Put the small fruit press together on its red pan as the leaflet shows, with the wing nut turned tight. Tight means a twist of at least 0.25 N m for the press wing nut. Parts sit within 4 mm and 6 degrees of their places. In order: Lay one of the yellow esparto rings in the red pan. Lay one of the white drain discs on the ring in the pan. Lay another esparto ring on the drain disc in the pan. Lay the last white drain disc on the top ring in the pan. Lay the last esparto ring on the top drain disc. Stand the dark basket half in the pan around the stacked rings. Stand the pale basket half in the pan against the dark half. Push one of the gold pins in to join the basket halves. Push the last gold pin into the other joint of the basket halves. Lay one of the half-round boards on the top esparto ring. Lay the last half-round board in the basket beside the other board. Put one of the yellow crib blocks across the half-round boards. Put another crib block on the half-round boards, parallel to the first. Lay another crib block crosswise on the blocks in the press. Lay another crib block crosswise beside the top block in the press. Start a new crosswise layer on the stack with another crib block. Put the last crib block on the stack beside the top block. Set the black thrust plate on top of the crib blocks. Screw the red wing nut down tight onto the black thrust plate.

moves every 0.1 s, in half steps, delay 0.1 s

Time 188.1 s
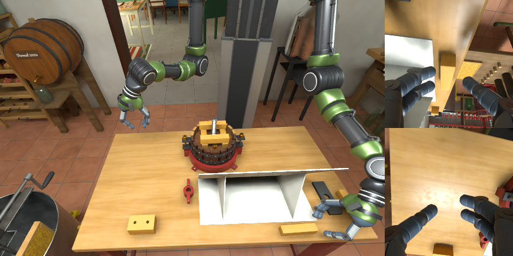C543 R439629398501600500596499530032t500475646i512524646m488524647e501598472 L602663310443582497506500400038t500528646i512473647m488473647e618590410

hold
hold
hold
L496506501
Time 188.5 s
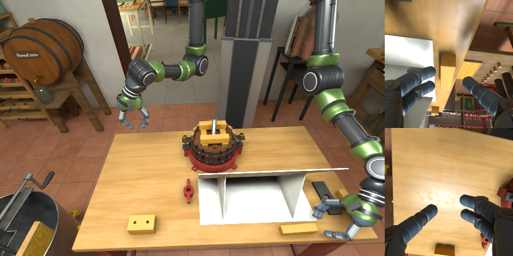C543 R439629398500600500596500530032t500475646i512524646m488524647e501598472 L602663310443582497506500400038t500528646i512473647m488473647e618590410

L491514502
L485526503
L479536503
L477538503500502500500
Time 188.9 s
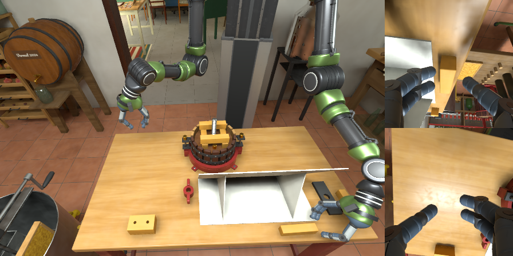C543 R439629398500600500596500530032t500475646i512524646m488524647e501598472 L600668310443582497506500400038t500528646i512473647m488473647e617589409

L479534503t500495500i500505500m500504500
L485522503m500505500
L491514504t500495500i500505500m500505500
Lt500495500i500505500m500505500
